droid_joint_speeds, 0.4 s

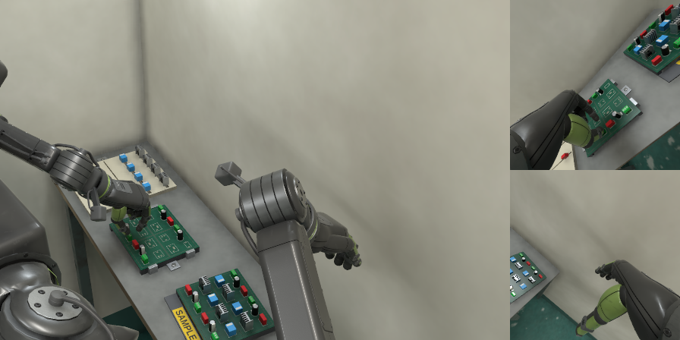R joints 65 66 -38 131 -111 98 -127, 411 -270 309, 0 0 -100, 100 0 0, 96, tips 15 -12 123, 21 106 124, 4 106 125, -13 107 122, -28 104 102. L joints 52 61 -82 128 23 -66 61, 410 207 62, 5 12 -99, -97 26 -2, 4, tips 15 -34 124, 16 -60 125, 6 -44 71, -10 -40 62, -22 -39 56. Torso joints 450. Base. Camera -88 -646 940, 57 57 -59, 73 -68 6

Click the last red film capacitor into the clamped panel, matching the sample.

[0.00, 0.00, 0.00, -0.01, 0.00, 0.00, 0.00, 0.00, 0.000, 0.000, 0.000, 0.000, 0.000, 0.000, 0.000, 0.000, 0.000, 0.000, 0.000, 0.000, 0.000, 0.000, 0.000, 0.67, 0.36, -0.60, -0.42, 1.43, 1.26, -1.92, 0.94, 0.000, 0.002, 0.000, 0.000, 0.000, 0.000, 0.001, 0.000, 0.007, 0.000, 0.000, 0.007, 0.001, 0.000, 0.007, 0.000, 0.000, 0.000, 0.000]
